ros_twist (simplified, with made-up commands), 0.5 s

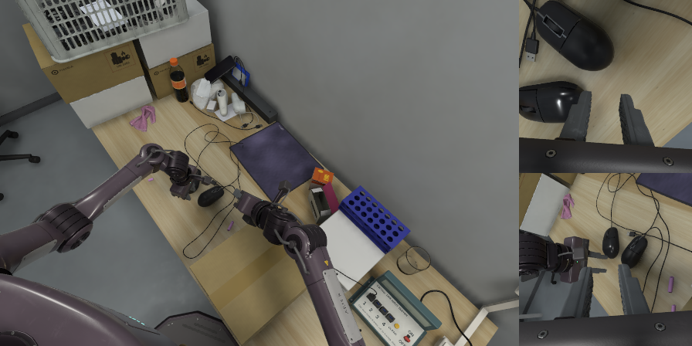R 520 -70 300, 49 64 -58, 19 -74 -65, 26. L 563 154 90, 6 0 -100, -100 0 -6, 28. Base. Camera 150 -226 1080, 50 15 -85, 33 -94 3

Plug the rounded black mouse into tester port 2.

right_twist: {linear: {x: 0.001, y: 0.002, z: 0.000}, angular: {x: 0.00, y: 0.00, z: 0.00}}
right_gripper: {position: 0.026}
left_twist: {linear: {x: 0.001, y: 0.002, z: -0.001}, angular: {x: 0.00, y: 0.00, z: 0.00}}
left_gripper: {position: 0.028}
cmd_vel: {linear: {x: 0.157, y: 0.178}, angular: {z: -0.342}}
